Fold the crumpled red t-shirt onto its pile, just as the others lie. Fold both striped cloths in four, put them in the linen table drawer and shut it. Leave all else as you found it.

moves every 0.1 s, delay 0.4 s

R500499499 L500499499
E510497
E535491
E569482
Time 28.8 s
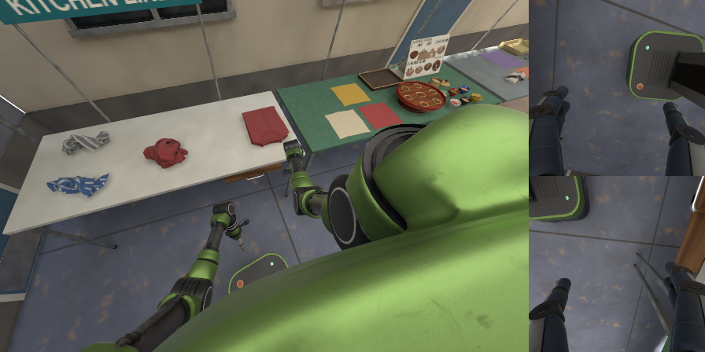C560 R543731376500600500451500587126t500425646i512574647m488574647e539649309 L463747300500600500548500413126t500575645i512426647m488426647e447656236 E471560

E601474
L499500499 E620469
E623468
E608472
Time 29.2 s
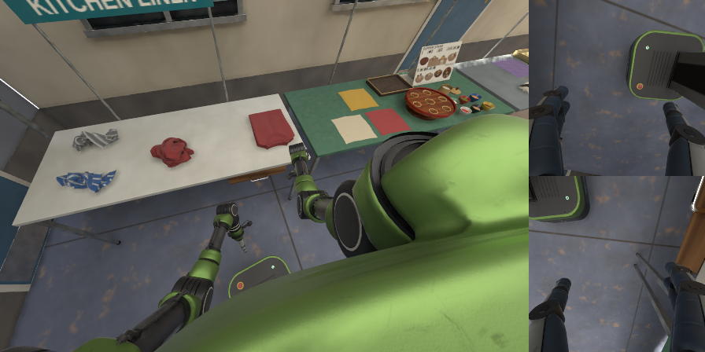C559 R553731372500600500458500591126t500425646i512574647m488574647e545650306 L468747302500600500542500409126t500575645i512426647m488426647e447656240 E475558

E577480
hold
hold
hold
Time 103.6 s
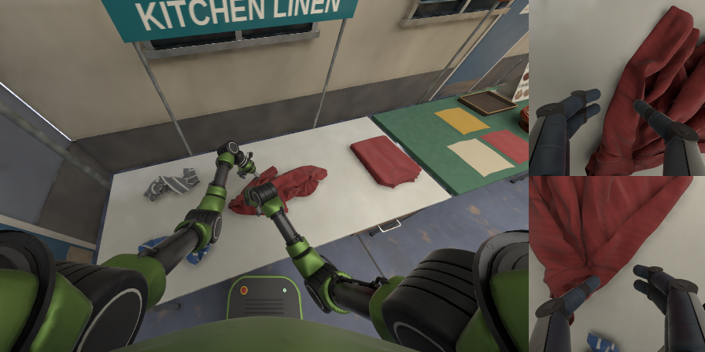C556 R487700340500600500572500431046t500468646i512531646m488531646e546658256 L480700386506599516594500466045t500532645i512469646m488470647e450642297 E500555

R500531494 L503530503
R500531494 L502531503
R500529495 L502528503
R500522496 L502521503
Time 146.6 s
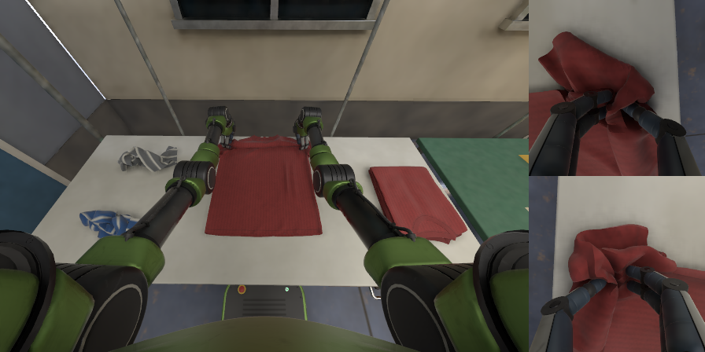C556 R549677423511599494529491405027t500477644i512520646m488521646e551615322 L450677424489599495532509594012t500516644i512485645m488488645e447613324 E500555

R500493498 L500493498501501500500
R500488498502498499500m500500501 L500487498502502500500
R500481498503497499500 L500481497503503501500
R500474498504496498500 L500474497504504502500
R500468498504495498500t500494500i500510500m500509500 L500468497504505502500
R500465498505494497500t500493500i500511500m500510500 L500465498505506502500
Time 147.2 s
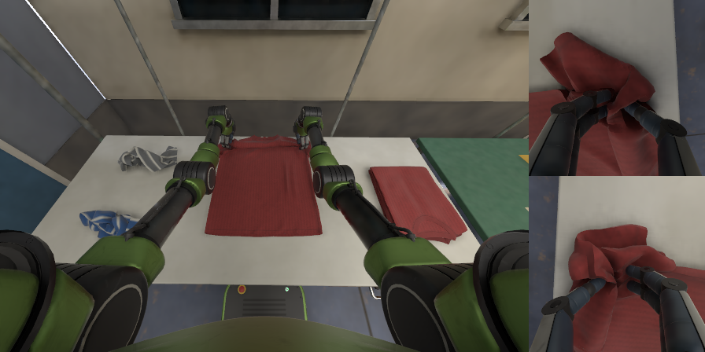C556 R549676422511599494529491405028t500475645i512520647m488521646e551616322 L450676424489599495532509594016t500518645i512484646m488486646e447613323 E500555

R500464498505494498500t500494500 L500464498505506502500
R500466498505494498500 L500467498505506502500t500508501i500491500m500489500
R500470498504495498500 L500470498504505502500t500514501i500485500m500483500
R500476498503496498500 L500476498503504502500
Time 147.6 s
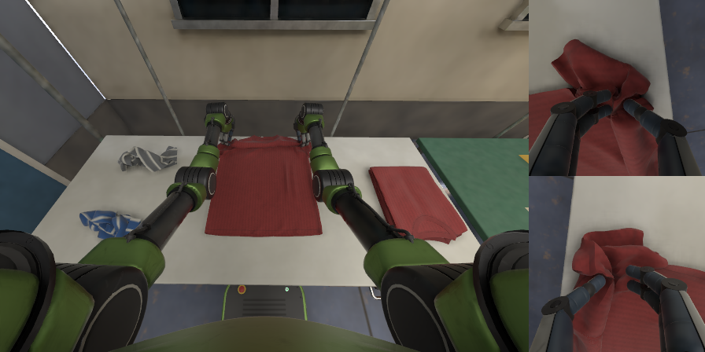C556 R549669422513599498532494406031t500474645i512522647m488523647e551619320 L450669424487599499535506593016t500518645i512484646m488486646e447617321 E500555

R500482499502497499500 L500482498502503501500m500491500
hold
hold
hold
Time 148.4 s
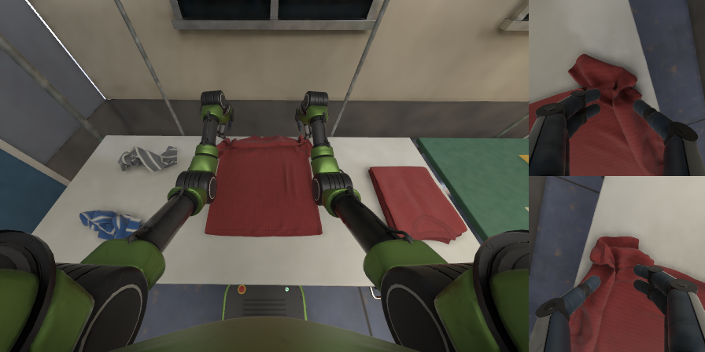C556 R549655422516599507541500409046t500468645i512531647m488531647e551621318 L450655424484599507544500590045t500532646i512469646m488470647e447620319 E500555

hold
hold
R499499498
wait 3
R500498499
R500495499e500494502 L500496499e500494502
R500488499e500488502 L500489499e500487502
R500480499e500480502 L500480499e500479502
R500472498e500474502 L500471498e500473502
R500468498e500470502 L500467498e500469503
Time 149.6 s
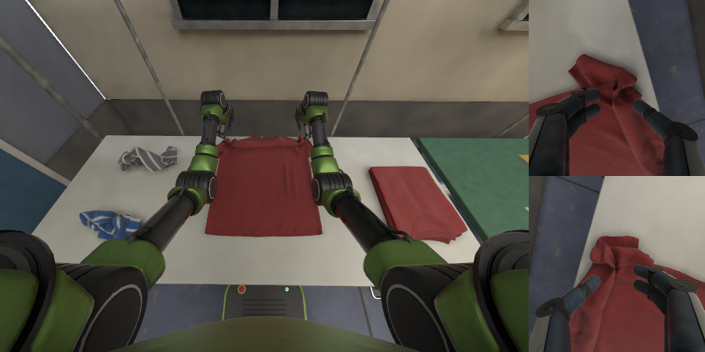C556 R549654422516599507541500409046t500468645i512531647m488531647e551621318 L450654424484599507544500590045t500532646i512469646m488469647e447619319 E500555

R500467498e500469502 L500467498e500468503
R500469499e500469502 L500469499e500468503
R500472499e500470502 L500472499e500469502
R500473499e500470502 L500472499e500470502
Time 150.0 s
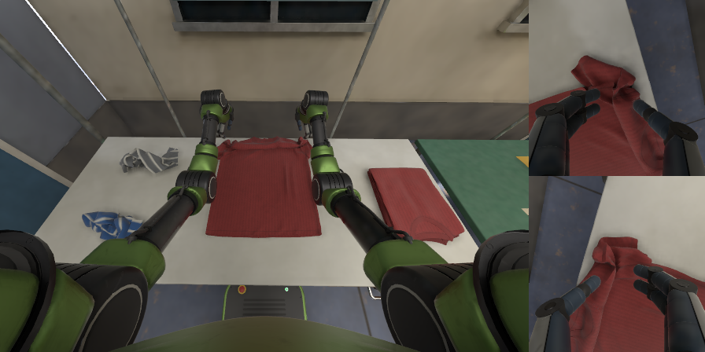C556 R549654422516599507541500409046t500468645i512531647m488531647e551621318 L450654424484599507544500590045t500532646i512469646m488469647e447619319 E500555

R500473499e500470501 L500472499e500470502
R500471499e500470502 L500471498e500470502
R500472498e500470501 L500472498e500470502
R500471498e500470501 L500472498e500469502
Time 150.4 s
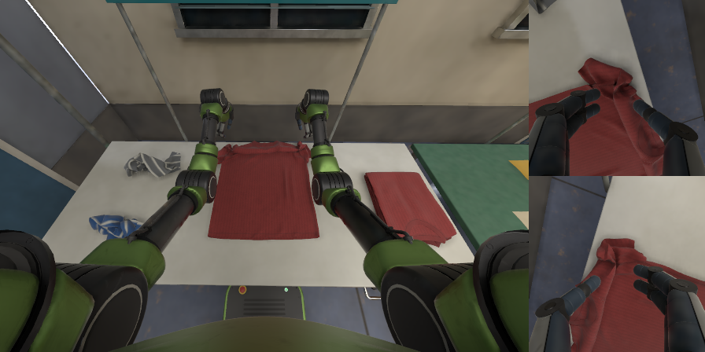C556 R549652422516599507541500409046t500468645i512531647m488531647e551620319 L450653424484599507544500590045t500532646i512469646m488469647e447619320 E500555

R500472498e500469501 L500472499e500469502
R500474499e500470501 L500474499e500469502
R500480499e500473501 L500480499e500473501
hold
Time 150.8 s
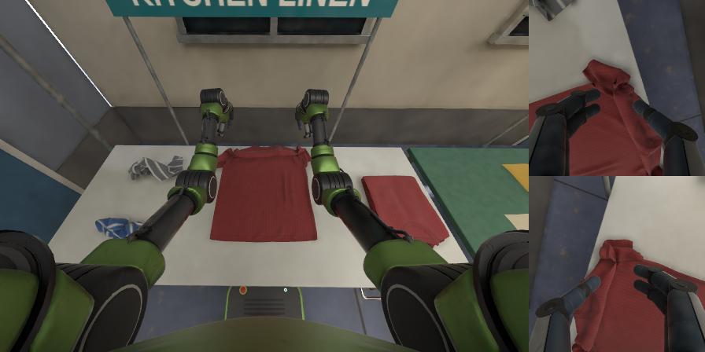C556 R549652422516599507541500409046t500468645i512531647m488531647e551620318 L450652424484599507544500590045t500532646i512469646m488469647e447619320 E500555

hold
hold
hold
hold
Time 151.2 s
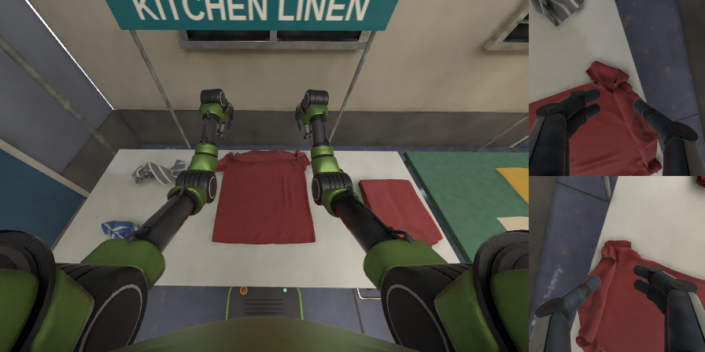C556 R549653422516599507541500409046t500468645i512531647m488531647e551621318 L450653424484599507544500590045t500532646i512469646m488469647e447619319 E500555

B497500500
B488501499
B476502499
B464502498
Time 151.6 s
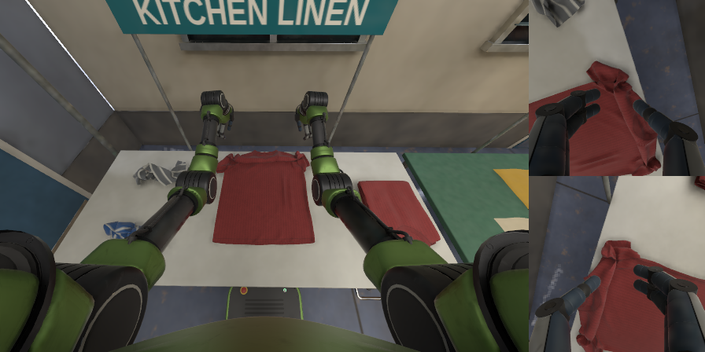C556 R549655422516599507541500409046t500468645i512531647m488531647e551621318 L450655424484599507544500590045t500532646i512469646m488469647e447620319 E500555

B453502498
B445503498
B439504498
B436504497
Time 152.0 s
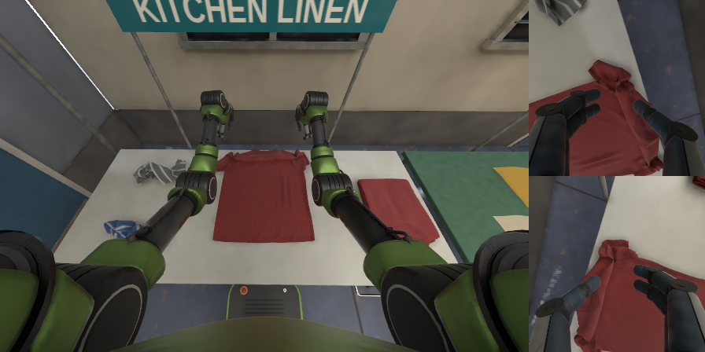C556 R549655421516599506541499409046t500468645i512531647m488531647e551621315 L450655422484599507544501590045t500532646i512469646m488469647e447620316 E500555

B434504497
B435504497
B438504497
B444504497
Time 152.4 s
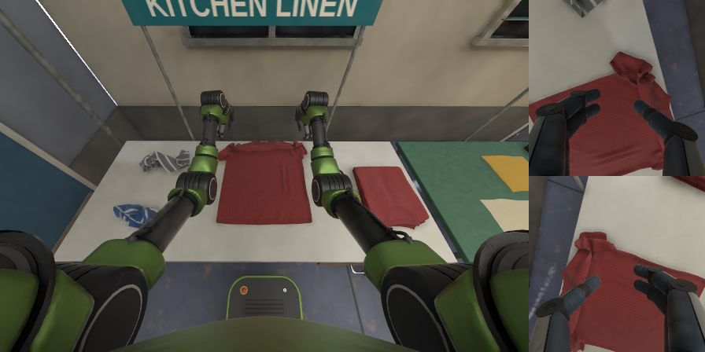C556 R549654422516599507541500409046t500468645i512531647m488531647e551621318 L450654423484598508544500590045t500532646i512469646m488469647e447620319 E500555

B452503497
B462502498
B473502499
B485501500
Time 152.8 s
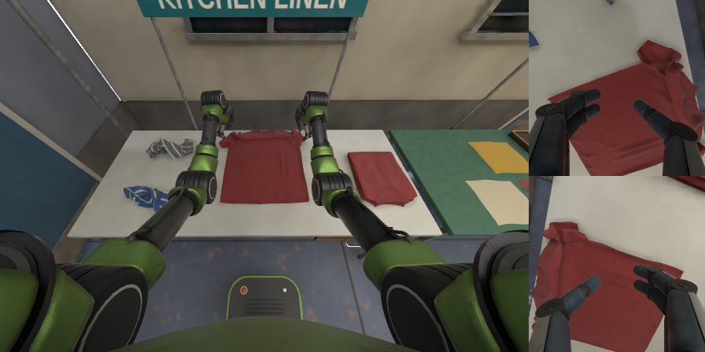C556 R549654422516599507541500409046t500468645i512531647m488531647e551621319 L450654424484598508544500590045t500532646i512469646m488469647e447620320 E500555

L500500501
hold
hold
hold
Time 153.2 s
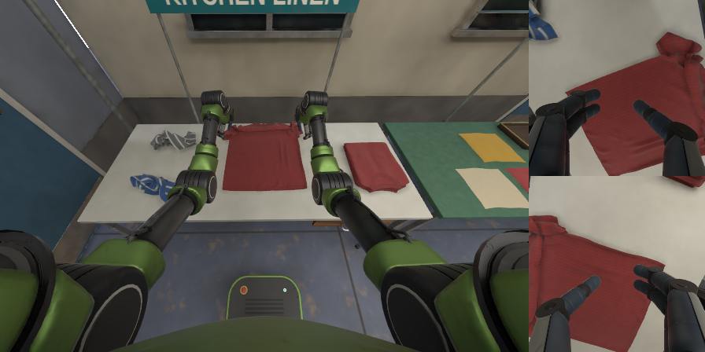C555 R549654423516599507541500409046t500468645i512531647m488531647e551620320 L450654425484598508544500590046t500532646i512469646m488469647e447619321 E500555

hold
R500496496
hold
hold
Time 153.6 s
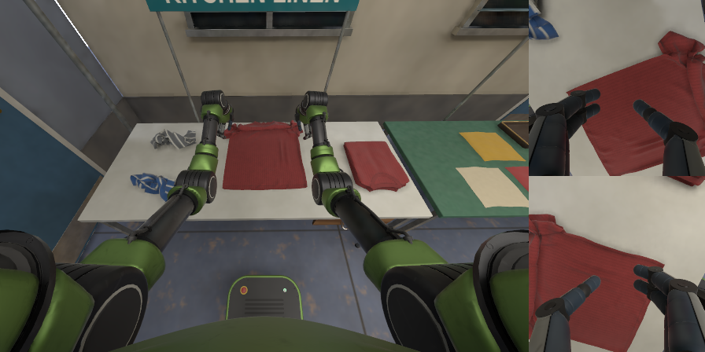C556 R549655422516599506541499409046t500468645i512531647m488531647e551620318 L450655424484599507544500590046t500532646i512469646m488469647e447619319 E500555

hold
hold
hold
hold
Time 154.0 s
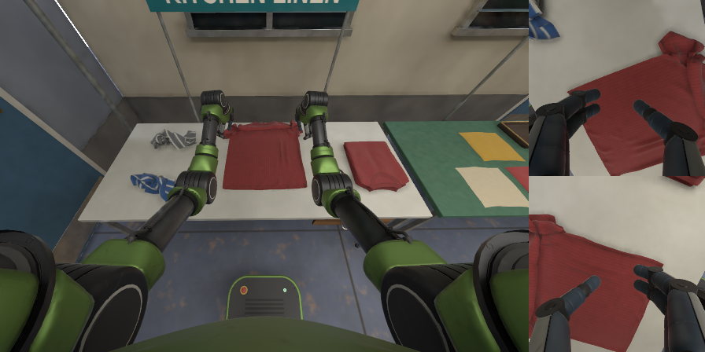C556 R549654422516599507541500409046t500468645i512531647m488531647e551621318 L450654424484598508544500590046t500532646i512469646m488469647e447620320 E500555

R500501496500498500500 L499501496500502500500
R501503494500496500500 L499503493500504500500
R502508490500492500500 L497508488500507500500
R502512485501489500500 L496512483501511500500
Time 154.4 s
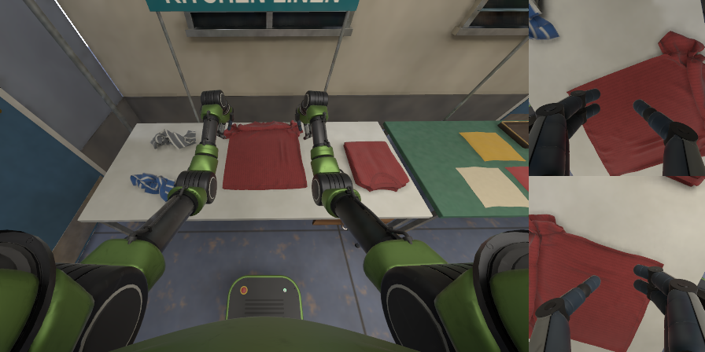C556 R549654422516599507541500409046t500468645i512531647m488531647e551621318 L450654424484599507544500590046t500532646i512469646m488469647e447619319 E500555

R503516480501485500500 L495516478501515500500
R503519477501482500500 L494519474501518500500
R504521476501480500500 L493521472500519500500
R504522475500479500500 L493522471500520500500
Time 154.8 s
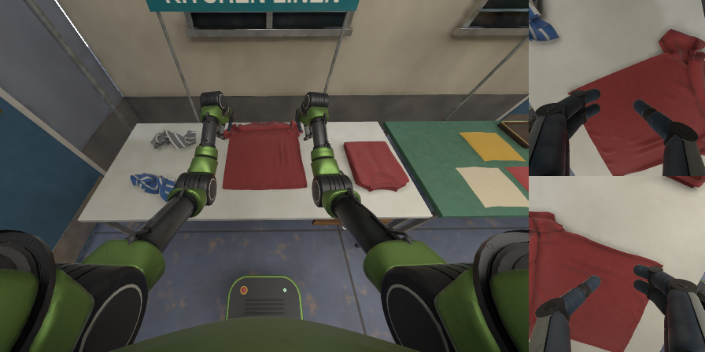C556 R549655421515599507544500410046t500468645i512531647m488531647e552622317 L450655422485598508547500588046t500532646i512469646m488469647e447621318 E500555

R504523475500479500500 L492522471500520500500
R504523475500478500500 L493522471501520500500
R504523475501479500500 L493522471501520500500
R504522474501479500500 L492522471501520500500
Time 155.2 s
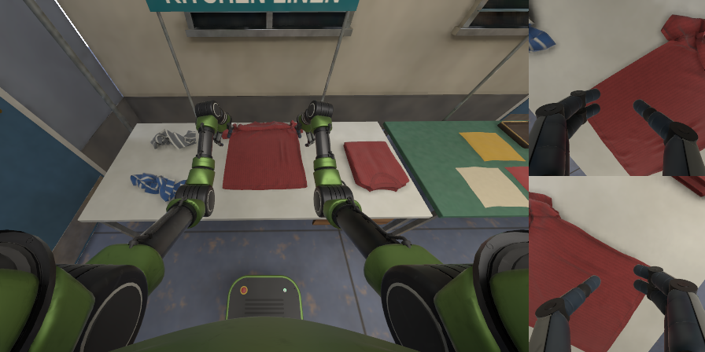C556 R550661415514598511560500420046t500468645i512531647m488531647e554630311 L448661416486598512562499579046t500532646i512469646m488469647e445629311 E500555

R504522474501479500500 L493522471500520500500
R504522475500479500500 L493523471500520500500
R504523475500479500500 L493523471500520500500
R504523475500479500500 L493523471500520500500
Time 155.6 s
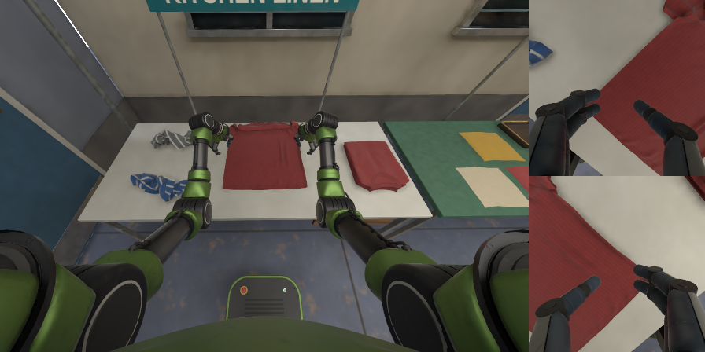C556 R552668408511598514577501436046t500468645i512531647m488531647e556636304 L446668407489598515577499564046t500532646i512469646m488469647e442637304 E500555

R504522475501478500500 L492522472500520500500
R504522475501479500500 L492522471500520500500
R504523475501479500500 L492522471501520500500
R504522475500479499500 L492522472501520501500
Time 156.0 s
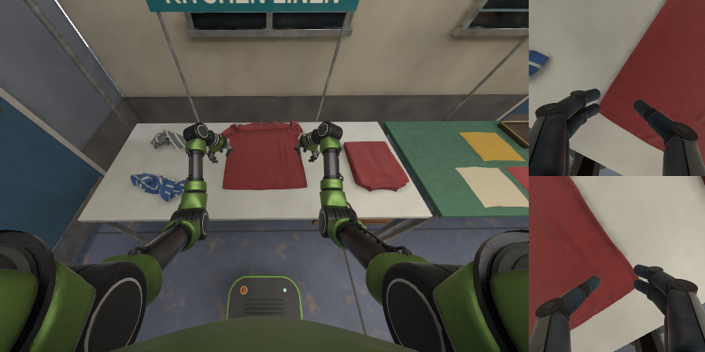C556 R553676400508598517589501455046t500468645i512531647m488531647e558641298 L444676398492598518589499545046t500532646i512469646m488469647e439642297 E500555

R504521477500480499500 L494521474500518501500
R504518480500483500500 L494518477500516500500
R503514484500487500500 L495514482500513500500
R502510488500491500500 L497510486500509500500
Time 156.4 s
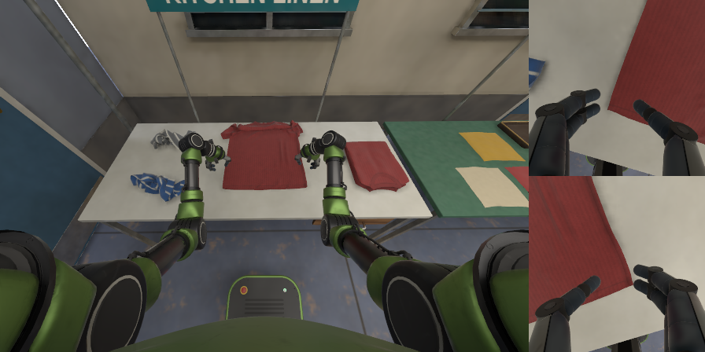C556 R554683393504598520597501477046t500468645i512531647m488531647e560645293 L441683390496598520597499525046t500532646i512469646m488469647e438646290 E500555

R501505493500494500500
L499502495
L499500498500501500500
hold
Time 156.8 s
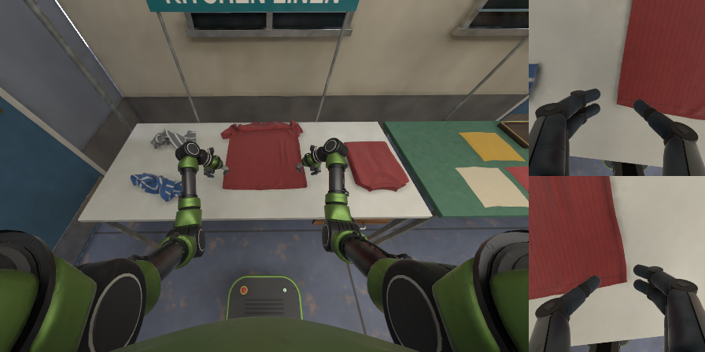C556 R555689386501598521600500496046t500468645i512531647m488531647e561647289 L439689382499598521600500506046t500532646i512469646m488469647e437649285 E500555

hold
hold
R500502499 L501502500
R501506499 L502506500
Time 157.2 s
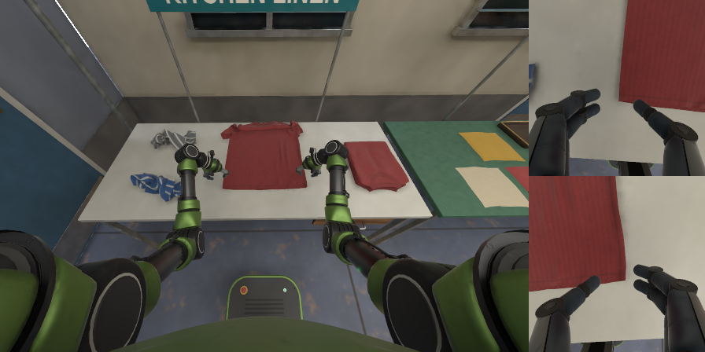C556 R555691385499598521600500502046t500468645i512531647m488531647e561647288 L439691381500598521600500502046t500532646i512469646m488469647e436650284 E500555

R502513499 L504513501
R503520498 L505520502
R504526498 L506526503
R504531499 L507530504
R504530499 L507530504
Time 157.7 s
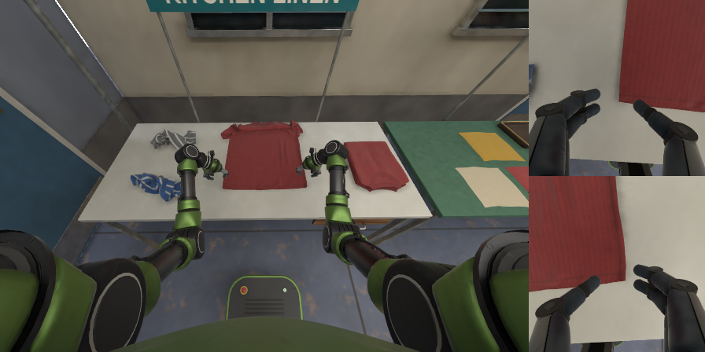C556 R555692385499598521600500502046t500468645i512531647m488531647e561647288 L439691381500598521600500502046t500532646i512469646m488469647e436650284 E500555

R503528499 L506528503
R502523499 L504523502
R501519499 L502519501
R500514499 L501514500
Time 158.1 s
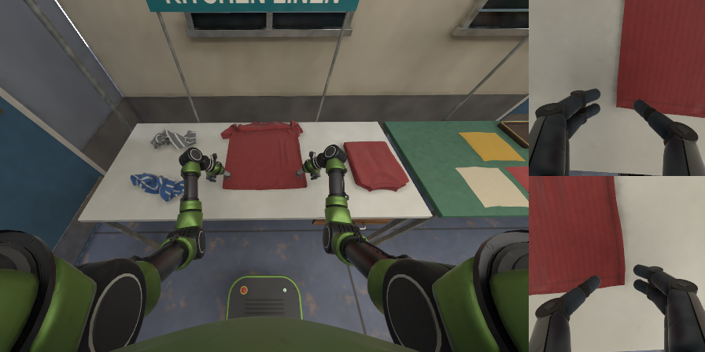C556 R556699385499598520600500502046t500468645i512531647m488531647e561648288 L441699382500598521600500502046t500532646i512469646m488469647e437649285 E500555

R500511499 L500511499
R500507499 L500508499
R500505499 L500505499
hold
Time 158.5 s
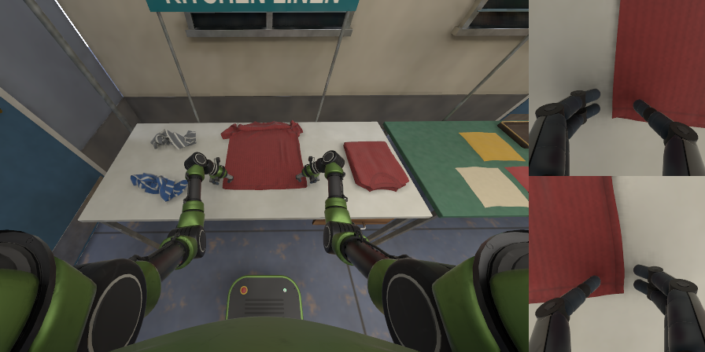C556 R557707385499598520600500502046t500468645i512531647m488531647e562648288 L442707383500598521600500502046t500532646i512469646m488469647e437649285 E500555

hold
L500501499
hold
hold
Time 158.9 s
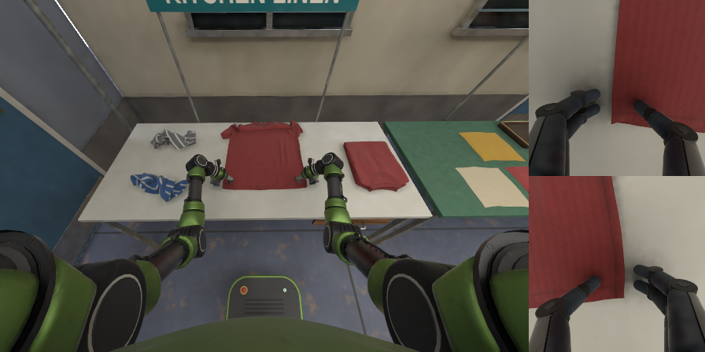C556 R557710385500598521600500502046t500468645i512531647m488531647e562647288 L442710383500598521600500502045t500532646i512469646m488469646e437649286 E500555

Rt500505500i500495500m500496500 Lt500495500i500505500m500504500
hold
Rt500505500i500495500 Lt500495500
Rt500505500i500495500m500496500 Lt500495500i500504500m500505500
Rt500505500i500495500m500496500 Lt500495500i500504500
Rt500505500i500495500m500500501 Lt500495500i500504500m500504500
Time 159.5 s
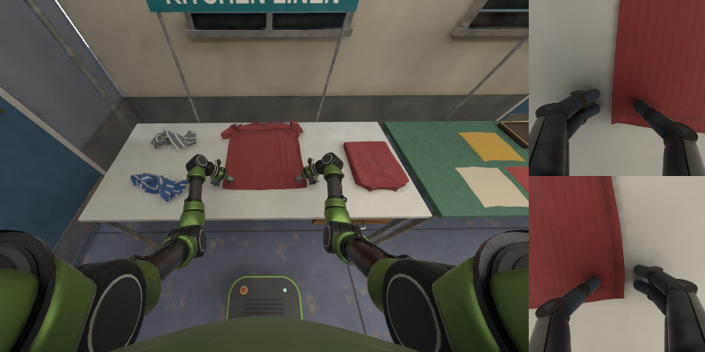C556 R557710385500598521600500502044t500469645i512530647m488530646e562647289 L442710383500598521600500502044t500531646i512470646m488470646e438649286 E500555

Rt500505500i500495500m500501500 Lt500495500i500504500m500504500
Rt500505500i500495500 Lt500495500i500504500m500504500
Rt500505500i500495500 Lt500495500i500504501m500504501
Rt500505500i500495500 Lt500494500i500504501m500504501
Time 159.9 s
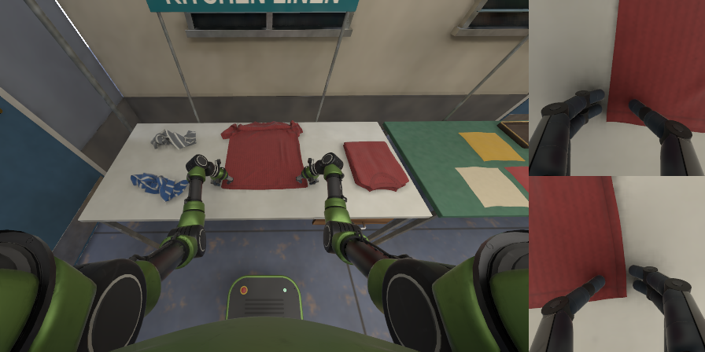C556 R557710385500598521600500502034t500476645i512524647m488529646e562647289 L442710383500598521600500502033t500524646i512476646m488473646e437649286 E500555

Rt500505500i500495500m500501501 Lt500494500i500505500m500505500
Rt500505500i500495500 Lt500494500i500506500m500506500
Rt500505500i500494500 Lt500494500i500506500m500506500
Rt500505500i500494500 Lt500494500i500506500m500505500
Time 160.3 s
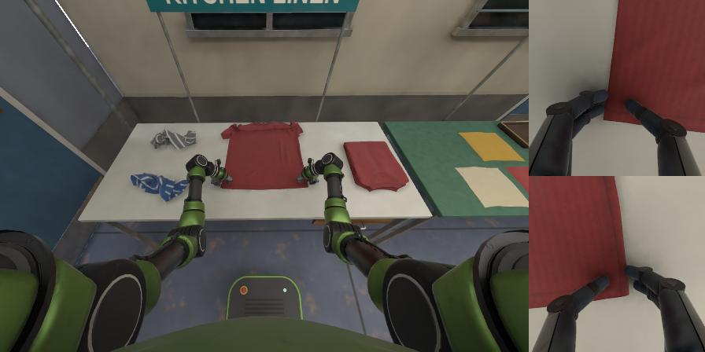C556 R557710385500598521600500502026t500481646i512518647m488530646e562647289 L442710383500598521600500502024t500519646i512480647m488475646e438649286 E500555

Rt500506500i500494500 Lt500494500i500506500m500506500
Rt500506500i500494500 Lt500494500i500506500m500506500
Rt500506499i500494499 Lt500494500i500506500m500506500
Rt500507499i500494499 Lt500494499i500506499m500506499
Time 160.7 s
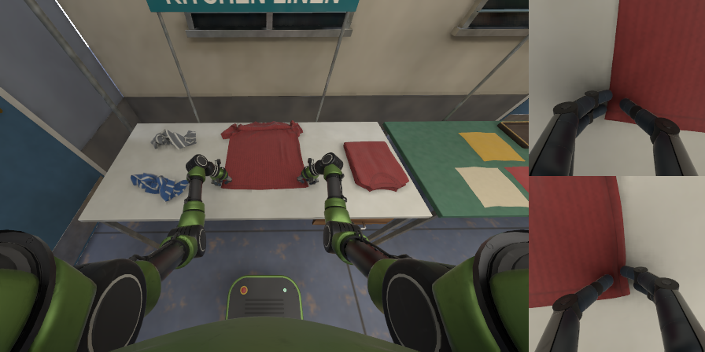C556 R557710385500598521600500502018t500487646i512512647m488530646e562647289 L442710384500598521600500502012t500512646i512486647m488479647e438649286 E500555

Rt500505499i500496499 Li500507499m500506500
Rt500513493i500489495m500490498 Lm500505500
Rt500524485i500479489m500480495 Lm500505500
Rt500531477i500472483m500473491 Lm500506500
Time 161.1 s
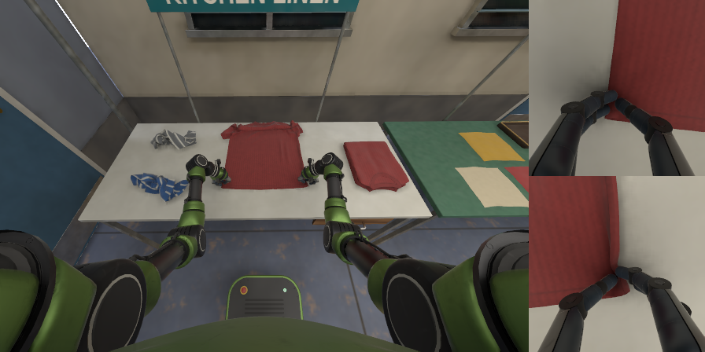C556 R557710385500598521600500502009t500492646i512506647m488530646e562647289 L442710384500598521600500501000t500505646i512493647m488484647e438649286 E500555

Rt500528480m500481493
Rt500520487i500476487m500492498 Lm500506500
Rt500515492i500480490m500497500 Lm500506500
Rt500509496i500485494m500502502 Lm500507499
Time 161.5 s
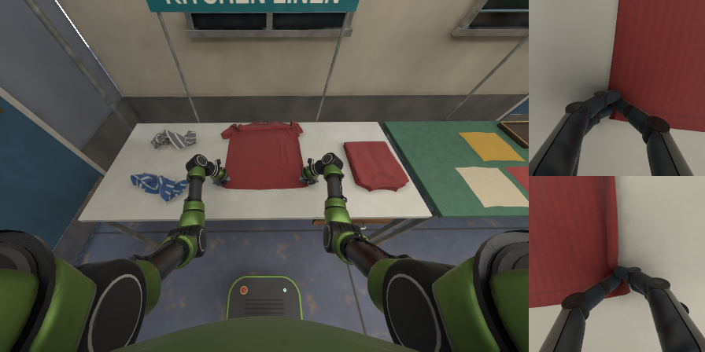C556 R557711385500598521600500502000t500498644i512506647m488522645e562647289 L442710384500598521600500501000t500504646i512496648m488489647e437649286 E500555

Rm500501501 Lm500507499
Rt500510495i500483492m500499500 Lt500491496i500508497m500507497
Ri500483492 Lt500479488i500517491m500516492
Lt500469479i500526485m500524486
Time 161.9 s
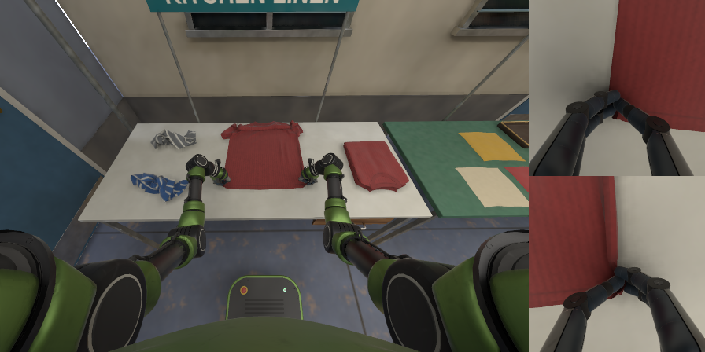C556 R557711385500598521600500502000t500502642i512506647m488515643e562647289 L442710384500598521600500502000t500504646i512496648m488492648e437649286 E500555

Rt500511494i500481491m500496499 Lt500469477i500527483m500525485
Rt500514492i500479490m500494498
Rt500517490i500476488m500491497 Lt500477482i500520487m500520488
Rt500520487i500474486m500489496 Lt500482487i500515491m500515491
Lt500483487i500514491
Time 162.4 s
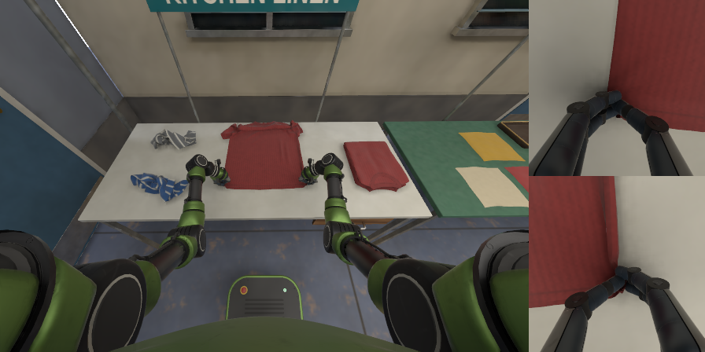C556 R557711385499598521600500502000t500502642i512506648m488517644e562647288 L442710383500598521600500501000t500500645i512498647m488497646e437649286 E500555

Rt500514492i500479490m500495499
Rt500510495i500483492m500499500
hold
hold
R500499498m500497499 L500498498
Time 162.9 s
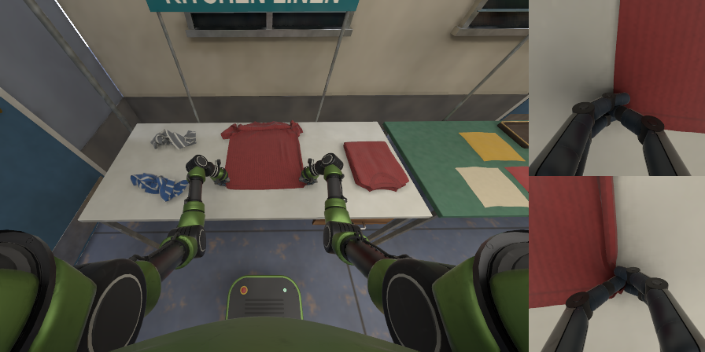C556 R557711385500598521600500502000t500503643i512505648m488517644e562647288 L442711383500598521600500502000t500490639i512508641m488505642e437649286 E500555

R500497496 L500497496
R501495492 L499494492
R502493487 L499492488
R502492482 L499492482
R502492477 L499493477
R501494472 L500495472
R501496470 L500496470
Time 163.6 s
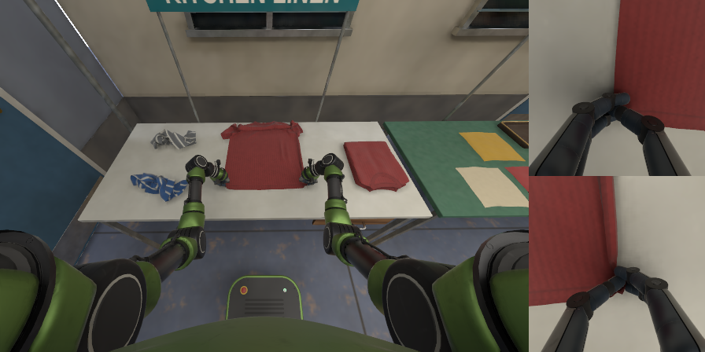C556 R557710383499598520600500502000t500503643i512505648m488517644e562648287 L442710382500598521600500501000t500490639i512508641m488505642e438649284 E500555

R501498469 L500498469
R501499469 L500499469t500515507i500488505m500490505
R501500468 L500500469t500515506
R501500468 L500500468i500489505
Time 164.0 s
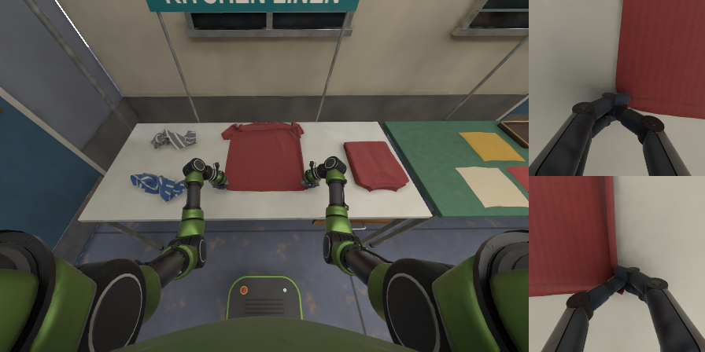C556 R558708377499598521600500502000t500503643i512505648m488517644e561651281 L442708375500598521600500502000t500490639i512508641m488505642e438652278 E500555

R501500468 L500500468m500492504
R501499469 L500499468
R501499469 L500499469m500491505
R501500469 L500499469t500512504i500490505
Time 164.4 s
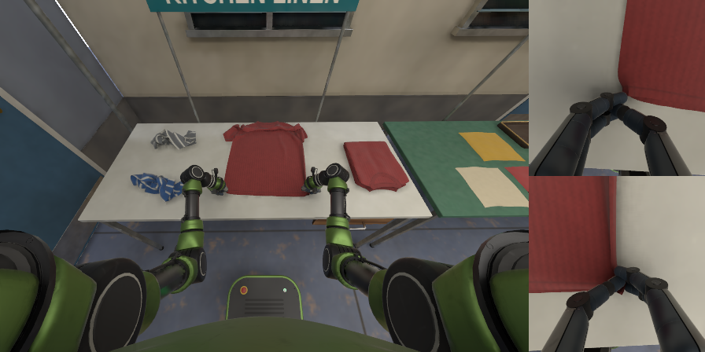C556 R558708367499598521600500502000t500503643i512505648m488517644e560655272 L442708366500598521600500501000t500494640i512505643m488503643e439656269 E500555

R501500470 L501500470m500490505
R501500472 L501500472i500489505
R501499477 L500500477i500489505
R500500483 L500500483t500510503
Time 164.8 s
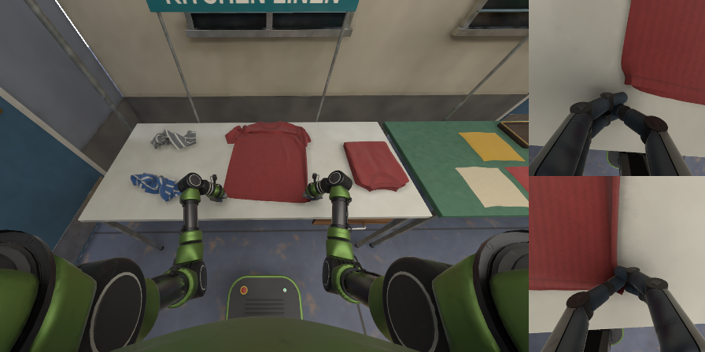C556 R558708358499598521600500502000t500503643i512505648m488517644e559657263 L442708356500598521600500502000t500495640i512505643m488504643e441658260 E500555

R500500489 L500500489
hold
hold
Lt500509503i500488506
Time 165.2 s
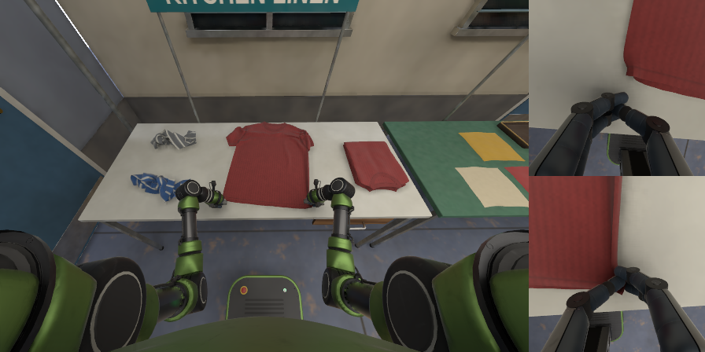C556 R559708350499598521600500502000t500503643i512505648m488517644e557659255 L442708348500598521600500501000t500496640i512506643m488505643e442659252 E500555

hold
hold
Lt500509503
R500499499 Lt500509502
hold
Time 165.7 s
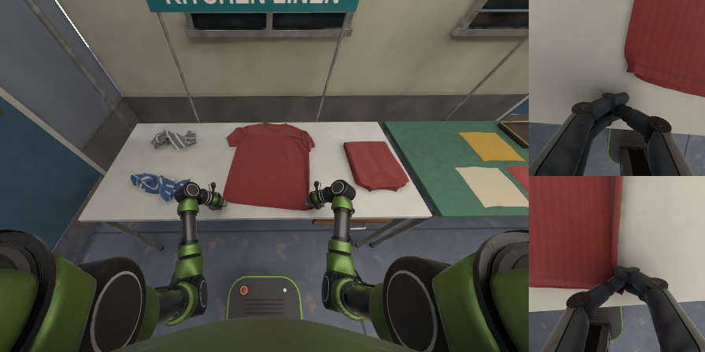C556 R559708348499598521600500502000t500503643i512505648m488517644e557659253 L442708346500598521600500502000t500497639i512508643m488506642e443659250 E500555

hold
R500499496 L500496500500501500500t500509502
R500499493 L500493501501502500500t500517504i500478508m500478508
R500500486 L500487504503503500500t500533505i500462508m500468508
R499500481499500500500 L501482506504504500500t500543504i500455508m500453508
R499500475 L501475509505505499500i500456509m500454509
R499500471 L502471510506507499500t500532504m500466506
R499500468499500500500 L502468511507508499500t500510501i500483499m500485499
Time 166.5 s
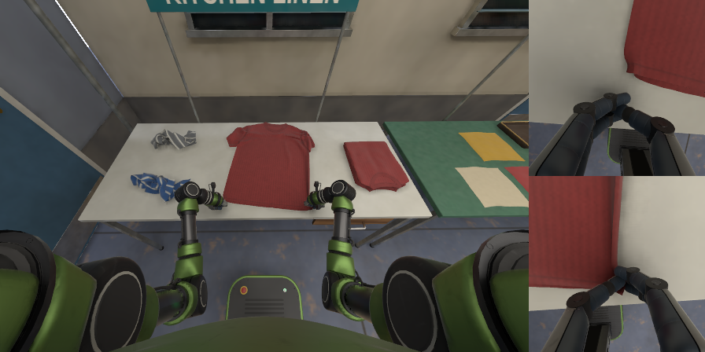C556 R559708347499598521600500502000t500503643i512505648m488517644e556659252 L442707346500598521600500501000t500499638i512509642m488508641e442659250 E500555

R499500467 L502467512507508499500t500502502i500491499m500494499
R498499466499500500500 L502468512507508499500i500495498
R498499466499500500500 L502467512507508499500t500499501m500499499
R499500466498500500500 L502467512507508499500t500499501i500500499m500500499
